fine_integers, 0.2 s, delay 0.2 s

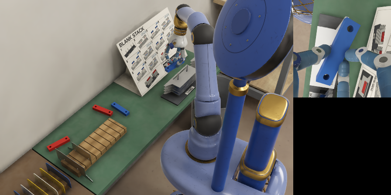R 358 -322 188, 2 28 -96, 89 -45 -11, 19, tips 0 -27 147, 12 7 144, -8 8 145. Base. Camera -226 1026 1379, 34 -63 -70, -88 -47 -1
35848,-32222,18797,-24838,-15014,-2334,1855,0,-2706,14664,1203,695,14370,-774,762,14465,0,0,0

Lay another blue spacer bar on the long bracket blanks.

33360,-36873,16503,-22922,-17875,-3581,323,0,-1338,14166,1398,207,14335,-570,-514,14000,4,7,0
